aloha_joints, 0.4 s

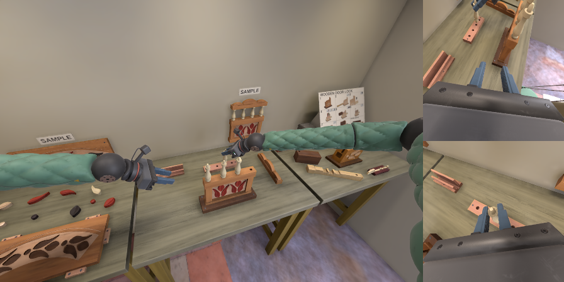R joints 90 55 -113 111 -117 20 22, 801 -172 120, 49 58 -65, 76 -65 0, 19. L joints 103 62 -120 137 -113 23 14, 571 102 214, 27 -73 -63, -94 -34 -1, 35. Torso joints 709. Camera 150 -10 684, 80 -10 -59, -13 -99 0
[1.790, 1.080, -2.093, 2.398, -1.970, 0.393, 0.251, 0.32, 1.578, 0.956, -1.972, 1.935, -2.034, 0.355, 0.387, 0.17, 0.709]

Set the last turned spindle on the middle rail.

[1.787, 1.092, -2.109, 2.390, -1.952, 0.383, 0.212, 0.32, 1.662, 1.055, -1.965, 2.072, -1.985, 0.429, 0.373, 0.00, 0.713]
